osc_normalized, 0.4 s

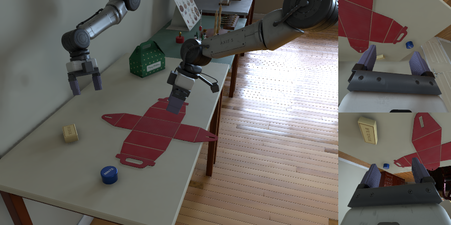R 244 -192 954, 25 34 -91, -95 28 -15, 77. L 224 145 976, 33 -26 -91, 89 41 21, 82. Base. Camera 934 505 1452, -74 -40 -54, -47 88 0

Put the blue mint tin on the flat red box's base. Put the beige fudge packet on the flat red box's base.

[0.386, -0.275, -0.305, 0.118, 0.154, -0.462, -0.64, 0.603, -0.258, -0.257, -0.132, 0.102, 0.394, -0.74, 0.000, 0.000, 0.000]
